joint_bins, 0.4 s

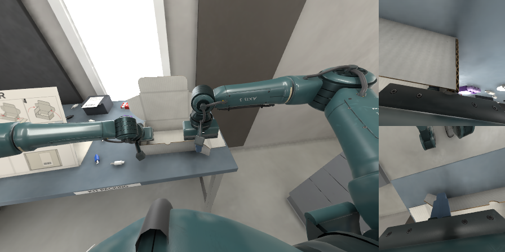R joints 98 36 -101 113 -86 81 -99, 400 -110 71, 0 1 -100, 8 100 1, 0. L joints 90 33 -108 105 -131 64 -98, 540 106 21, 57 -4 -82, 7 100 0, 10. Torso joints 333. Base. Camera 109 -17 449, 74 -15 -66, -19 -98 0

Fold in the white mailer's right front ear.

123 143 124 119 122 125 105 7 130 131 129 131 130 129 127 0 128 128 128 128
